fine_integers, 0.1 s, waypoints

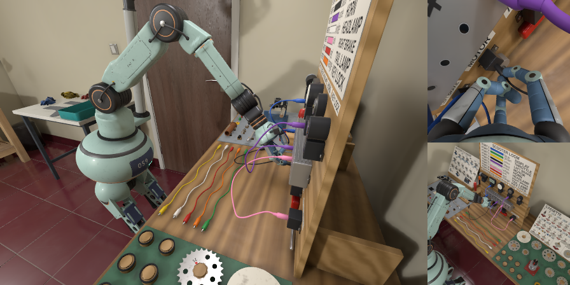R 666 59 919, 69 -18 -70, -73 -17 -67, 23, tips 0 28 102, 9 12 144, -9 12 144. Base. Camera 658 -554 1305, -35 80 -48, 92 38 -4
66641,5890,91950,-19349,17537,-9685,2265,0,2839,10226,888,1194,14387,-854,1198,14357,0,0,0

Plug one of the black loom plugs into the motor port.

65830,5735,91534,-19218,17543,-9800,1591,0,2838,10121,-931,-188,13184,1011,-167,13131,9,40,-3
